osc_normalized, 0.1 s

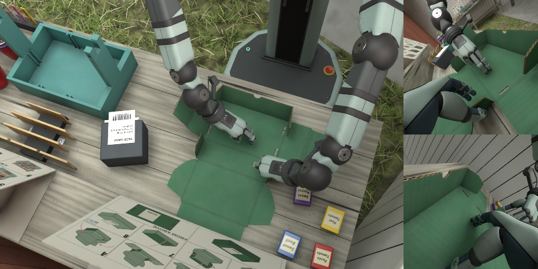R 522 -18 12, 1 4 -100, 12 99 4, 81, tips 13 -12 103, 20 90 104, 5 90 105, -8 34 56. L 598 112 50, -16 0 -99, -2 100 1, 34, tips 17 -20 107, 19 -66 107, 2 -66 107, -8 -34 55. Base. Camera 920 149 1111, -30 -22 -93, -36 93 -10

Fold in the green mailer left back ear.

[0.000, 0.000, 0.000, 0.000, 0.000, 0.000, -0.83, 0.000, 0.000, 0.000, 0.000, 0.000, 0.000, 0.000, 0.000, 0.000, 0.000, 0.000, 0.000, 0.000, 0.000, 0.000, 0.000, 0.000, 0.000, 0.63, 0.000, 0.000, 0.000, -0.001, 0.023, -0.007, 0.001, 0.017, -0.003, 0.000, 0.000, 0.000, 0.000, 0.000, 0.000]
